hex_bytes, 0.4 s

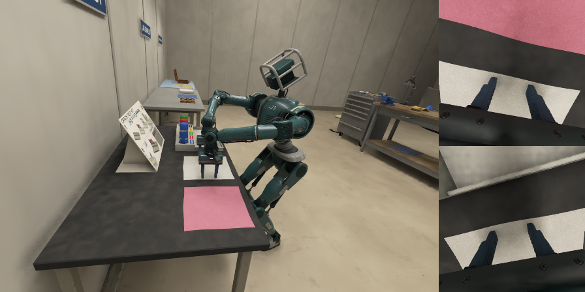R -38 528 1062, -1 100 -2, 99 1 14, 54. L -6 528 847, 0 100 0, -99 0 -15, 53. Base. Camera 541, 3 40 92, 100 -8 0

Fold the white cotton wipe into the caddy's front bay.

8017FE80F7F680E7EE9817FE8018047F580A7FC980800800800
